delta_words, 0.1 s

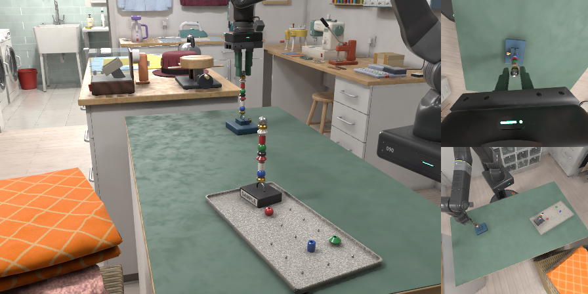R 70 217 1306, 0 100 0, -85 0 -52, 23. Base. Camera 407, 0 34 94, 100 0 0

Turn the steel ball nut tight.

R right 0 ccw 28 B500500500
